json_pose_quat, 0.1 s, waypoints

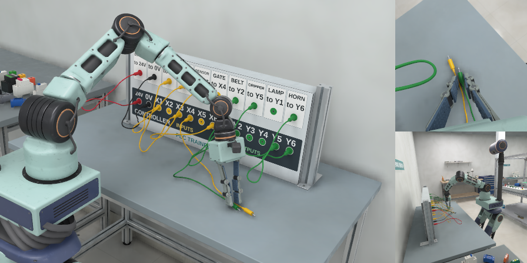R 411 -350 31, -14 -31 -94, -91 42 0, 19. Base. Camera -715 -863 796, 79 46 -41, 52 -85 6
{"arm": {"position": [0.411, -0.350, 0.031], "rotation": [0.144, 0.530, -0.830, 0.093], "gripper": 0.019}, "base": [0.000, 0.000, 0.000]}

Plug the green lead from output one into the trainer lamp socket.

{"arm": {"position": [0.411, -0.349, 0.028], "rotation": [0.148, 0.530, -0.830, 0.094]}}
